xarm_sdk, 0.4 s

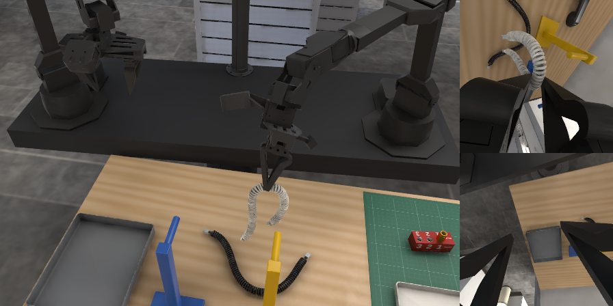R 306 -204 290, 0 -2 -100, -1 100 -2, 66. L 471 113 233, 51 -21 -84, 85 0 52, 14. Camera 941 108 740, -72 -9 -68, -12 99 0
right.set_servo_cartesian([306.1, -204.0, 290.4, -178.7, 0.0, -179.6])
right.set_gripper_position(850)
left.set_servo_cartesian([470.8, 113.3, 232.6, 148.2, 10.2, 83.9])
left.set_gripper_position(178)

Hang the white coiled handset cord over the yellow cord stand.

right.set_servo_cartesian([306.2, -203.8, 290.4, -178.8, 0.1, -179.6])
left.set_servo_cartesian([508.7, 139.5, 243.4, 145.1, 9.5, 80.1])
left.set_gripper_position(49)
